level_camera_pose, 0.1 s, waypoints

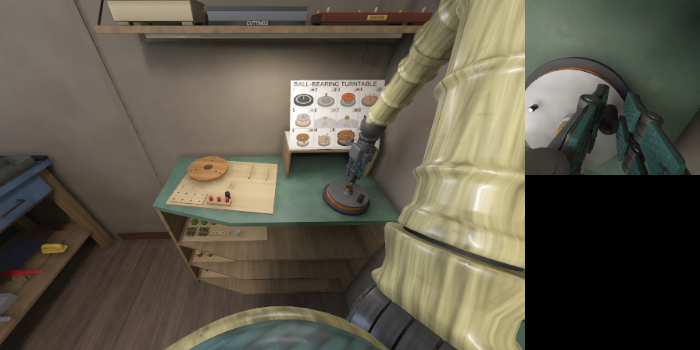R 415 516 646, -1 100 0, 99 1 17, 20. Camera 614, 0 63 78, 100 0 0
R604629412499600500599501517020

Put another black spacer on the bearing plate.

R603631412499600500599501516001
